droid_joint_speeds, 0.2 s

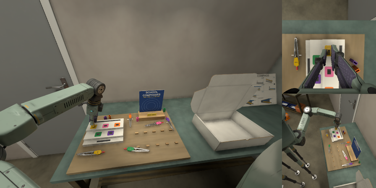R joints -44 112 89 101 83 97 -121, 746 -7 119, 12 28 -95, 91 -42 -1, 12. Torso joints 609. Base. Camera 233 -47 562, 73 -45 -51, -52 -85 0

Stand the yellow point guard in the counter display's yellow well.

[0.00, -0.03, 0.03, 0.02, 0.03, -0.03, -0.02, 0.93, 0.000, 0.000, 0.000, 0.00]
